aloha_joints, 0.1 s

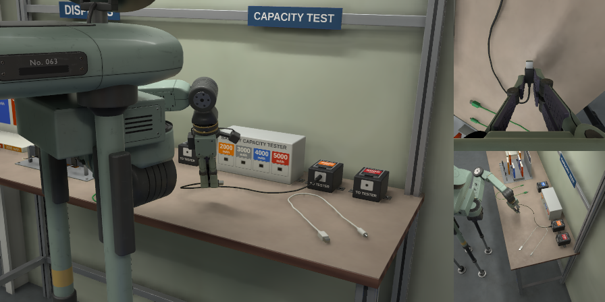R joints -101 101 69 141 80 92 -2, 524 165 922, 20 15 -97, -63 -74 -24, 15. Torso joints 618. Base. Camera -248 -858 1375, 60 75 -28, 78 -63 2
[-1.759, 1.771, 1.199, 2.459, 1.401, 1.597, -0.028, 0.12, 0.618, 0.000, 0.000, 0.000]

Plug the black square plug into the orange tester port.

[-1.792, 1.767, 1.221, 2.449, 1.543, 1.550, -0.103, 0.00, 0.618, 0.000, 0.000, 0.000]
